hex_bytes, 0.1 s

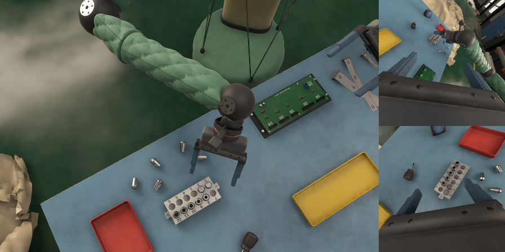R 68 823 138, -21 69 -69, -96 0 29, 101. L 374 663 351, -76 40 -51, -65 -43 63, 110. Camera 949, 1 95 31, 100 -1 0

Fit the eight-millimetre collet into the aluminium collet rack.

7F48027E2800800800000800801801800800800000
